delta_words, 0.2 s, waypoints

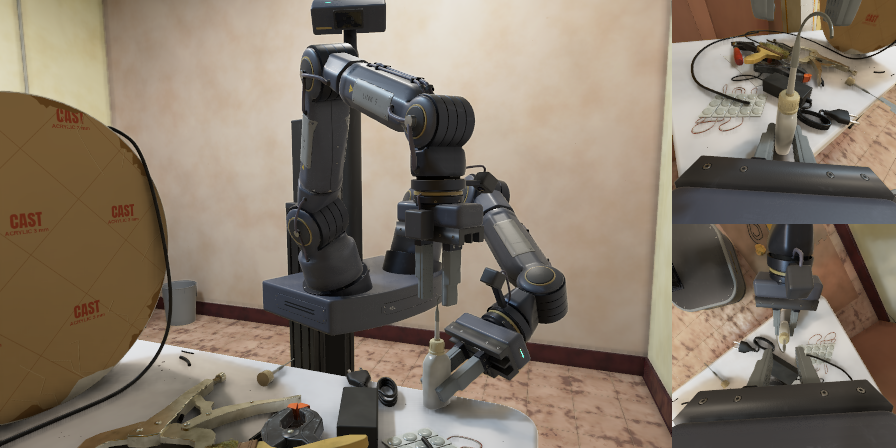R 132 167 598, 0 100 0, 57 0 -82, 32. L 134 298 599, -80 45 -39, -44 0 90, 22. Camera 326, 0 12 99, 100 2 0

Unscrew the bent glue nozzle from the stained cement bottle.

R down 64 tipaway 0 L left 1 tipaway 0 close 4
